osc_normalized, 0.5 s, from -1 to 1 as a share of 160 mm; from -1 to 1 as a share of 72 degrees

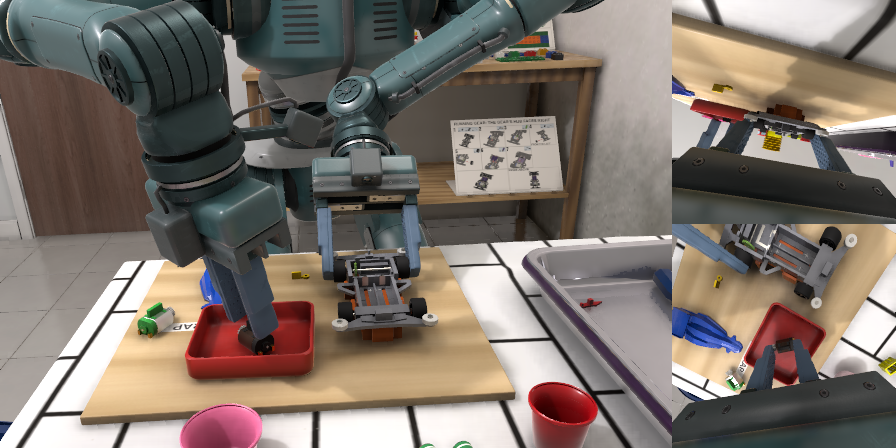R 571 -207 47, -10 19 -98, 88 48 0, 27. L 496 -79 35, 78 -18 -60, 22 98 -1, 74. Base. Camera 982 -233 283, -90 22 -37, 25 97 -3

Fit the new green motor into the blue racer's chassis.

[-0.169, -0.209, 0.171, -0.003, 0.001, -0.410, 0.49, 0.000, 0.000, 0.000, 0.000, 0.000, 0.000, -0.20, 0.000, 0.000, 0.000]
